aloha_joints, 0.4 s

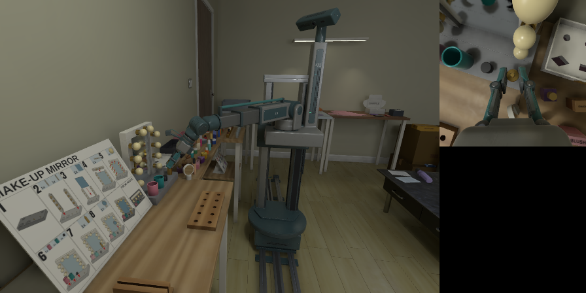R joints 41 89 118 118 -21 -56 36, 626 -585 87, 21 -58 -79, -94 -35 0, 20. Torso joints 573. Base. Camera 1605 -189 492, -94 -15 -29, -16 99 1
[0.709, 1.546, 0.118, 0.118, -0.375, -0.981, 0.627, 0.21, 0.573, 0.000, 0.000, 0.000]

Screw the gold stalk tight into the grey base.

[0.623, 1.548, 0.171, 0.171, -0.665, -1.515, 1.528, 0.00, 0.573, 0.000, 0.000, 0.000]
